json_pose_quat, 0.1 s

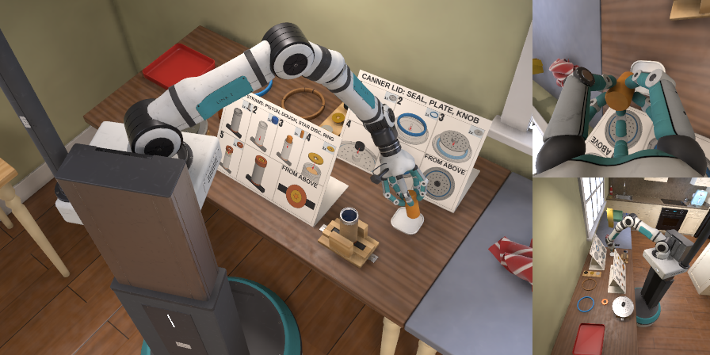R 290 -596 114, -41 -46 -79, 87 9 -49, 34, tips 0 -25 145, 23 -8 144, 15 20 145, -15 20 145, -24 -8 144. Base. Camera -732 -573 1483, 58 23 -78, 26 -96 -9
{"arm": {"position": [0.290, -0.596, 0.114], "rotation": [0.015, -0.594, -0.737, 0.323], "gripper": 0.034, "thumb": [0.000, -0.025, 0.145], "index": [0.023, -0.008, 0.144], "middle": [0.015, 0.020, 0.145], "ring": [-0.015, 0.020, 0.145], "little": [-0.024, -0.008, 0.144]}, "base": [0.000, 0.000, 0.000]}

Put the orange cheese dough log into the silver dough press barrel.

{"arm": {"position": [0.290, -0.596, 0.119], "rotation": [0.016, -0.594, -0.737, 0.323], "gripper": 0.019, "thumb": [0.000, -0.021, 0.143], "index": [0.014, -0.004, 0.139], "middle": [0.009, 0.014, 0.141], "ring": [-0.008, 0.013, 0.140], "little": [-0.017, -0.006, 0.142]}}
